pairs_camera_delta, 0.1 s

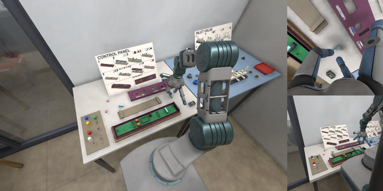R 208 -24 895, 0 61 79, 87 -39 30, 16, tips 0 -17 157, 124 0 138, 0 18 157, -124 0 138. Base. Head -23 52. Camera 759, 0 -61 -79

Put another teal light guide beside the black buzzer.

position x=-3 y=+8 z=+19 rotation rx=+0.0 ry=-0.4 rz=-0.6 grip=+1 index index_x=+0 index_y=+0 index_z=+0 middle middle_x=+0 middle_y=+0 middle_z=+0 ring ring_x=+0 ring_y=+0 ring_z=+0 | base forward=+0 left=+0 turn_left=+0.0 | head pan=+0.1 tilt=+0.0
